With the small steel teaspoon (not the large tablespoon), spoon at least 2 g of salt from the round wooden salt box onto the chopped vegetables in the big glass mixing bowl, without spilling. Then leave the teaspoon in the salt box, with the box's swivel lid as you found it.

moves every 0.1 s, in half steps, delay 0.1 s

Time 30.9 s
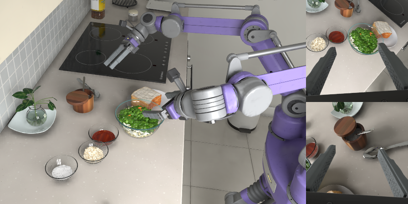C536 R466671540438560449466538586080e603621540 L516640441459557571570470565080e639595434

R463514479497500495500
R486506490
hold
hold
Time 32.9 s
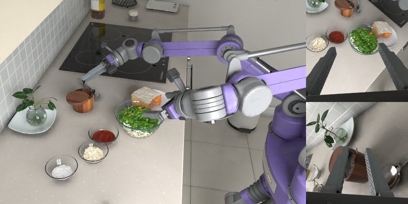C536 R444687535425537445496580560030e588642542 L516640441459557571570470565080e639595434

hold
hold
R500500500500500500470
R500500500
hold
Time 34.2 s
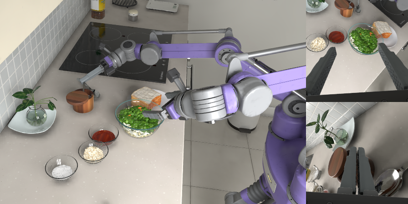C536 R443687535425534443493581558003e588644543 L516640441459557571570470565080e639595434

R501498504493496505500
R502500506492498503500
R500500507491500501500
R500498510492500499500
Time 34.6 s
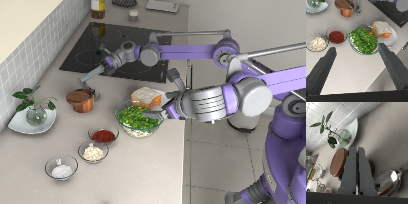C536 R443687536425529440489584554002e587646544 L516640441459557571570470565080e639595434

R500490514494500499500
R503484518
R502480520501500502500
R502478520504500499500
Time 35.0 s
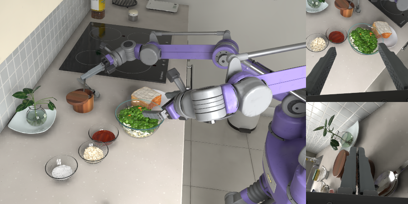C536 R443684540425527439490585551002e587647546 L516640441459557571570470565080e639595434

R502478520504500499500
R503478522
R505482521498500501500
R507486520496500501500
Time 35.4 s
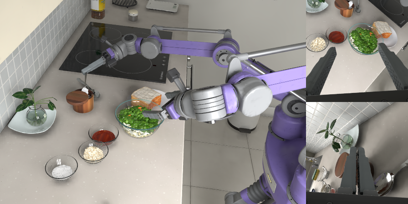C536 R444679544425529440490584553002e588647548 L516640441459557571570470565080e639595434

R504492517492500499500
R502496513490500500500
R503496510487498499500
R504496509486498500500
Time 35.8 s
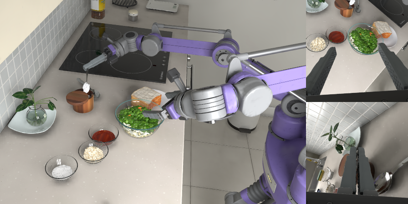C536 R445678548426525438490587547002e588649550 L516640441459557571570470565080e639595434

R501498509486500500500
R501498509484500499500
R501498509483500497500
R502498506483500500500
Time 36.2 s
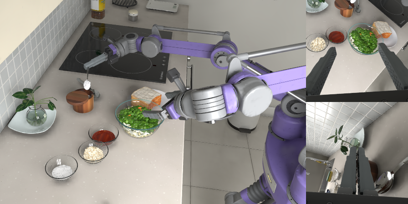C536 R445677550426518435491593537002e587652552 L516640441459557571570470565080e639595434

R502498503486500500500
R501498504490500500500
R500500503494500499500
R500500500497500500500
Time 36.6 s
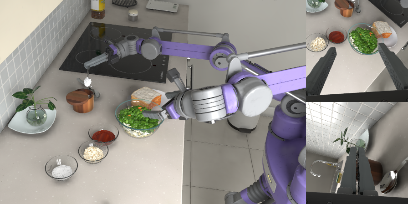C536 R446677551426512434491596528002e587654552 L516640441459557571570470565080e639595434

hold
hold
hold
R514492492500502500500
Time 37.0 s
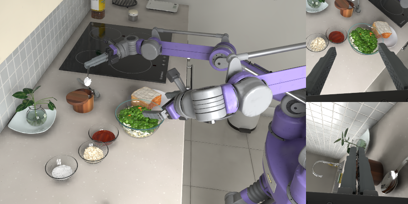C536 R446677551426512434491596527002e587654552 L516640441459557571570470565080e639595434

R532484482500506500500
R549476473499508498500
R560472467497508500500
R568474464498506501500
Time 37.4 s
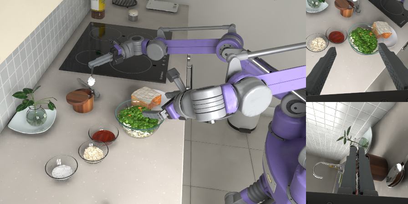C536 R454673547423512437493596527002e595633547 L516640441459557571570470565080e639595434

R574480460500506500500
R579488456499508498500
R584494453497508500500
R586496452498506501500
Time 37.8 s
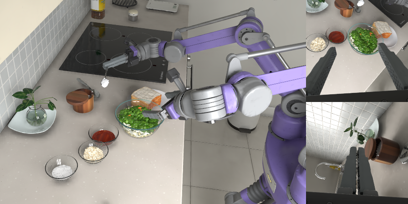C536 R471669538419511442494596526002e609616540 L516640441459557571570470565080e639595434

R587498453500506500500
R587500453499506498500
R589500452499506498500
R587498450500506500500
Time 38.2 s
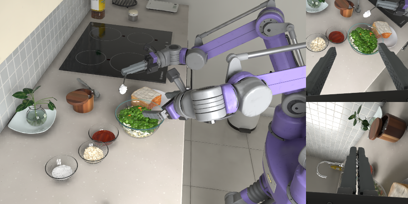C536 R490669527416510446496597526002e623604533 L516640441459557571570470565080e639595434

R581498452504506499500
R557494462516502498500
R529490472528498498500
R509488481534494496500
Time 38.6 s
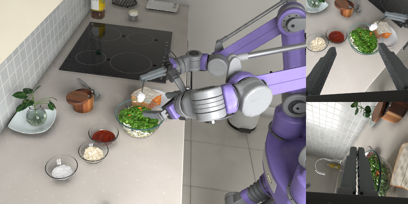C536 R506668518415515450497594534002e637598527 L516640441459557571570470565080e639595434

R498488487534494496500
R494488487532494497500
R494488485532492500500
R494488482533488501500
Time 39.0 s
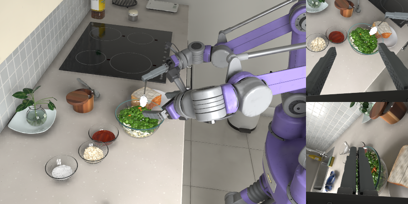C536 R505665515418530452497582557002e644596525 L516640441459557571570470565080e639595434

R495488479533486501500
R495488476531484502500
R494486475532484504500
R494486475532484504500
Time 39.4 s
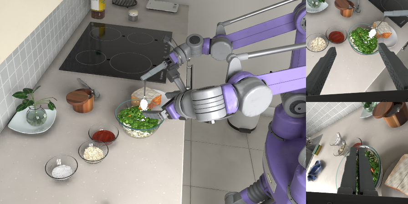C536 R504663510422541452488565575002e646596524 L516640441459557571570470565080e639595434

R495488476532484504500
R495488479532484504500
R494488477531486502500
R495488479531486502500
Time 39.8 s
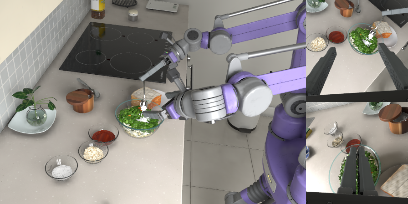C536 R503660505426550455477544587002e647596524 L516640441459557571570470565080e639595434

R496488481530486504500
R497490482524488503500
R498492487518492502500
R498496494510496500500
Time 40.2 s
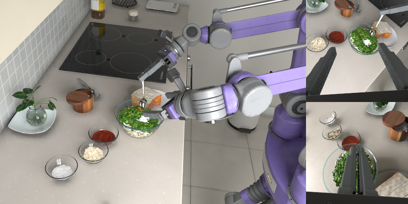C536 R502657501429558459467525591002e647595523 L516640441459557571570470565080e639595434

hold
hold
R480496517493502500500
R457492533486506498500
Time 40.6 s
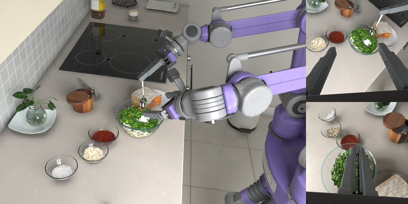C536 R502657501430559459466523591002e646596524 L516640441459557571570470565080e639595434

R440492547480506497500
R430492554478508496500
R427496559476510497500
R425502560476510497500
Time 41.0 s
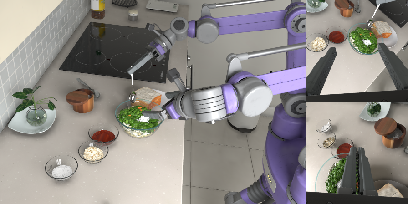C536 R488655511429554455472538588002e631600526 L516640441459557571570470565080e639595434

R423508562478508496500
R423512562478508496500
R423516562478510496500
R425516560479510498500
